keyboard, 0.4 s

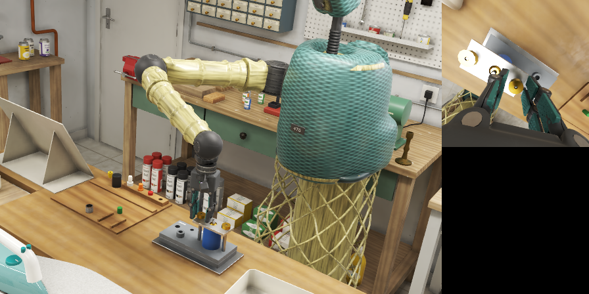R 24 898 1566, 0 100 0, -95 0 31, 37. Camera 1042, 4 39 92, 100 -9 0

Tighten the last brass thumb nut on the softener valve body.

> q27
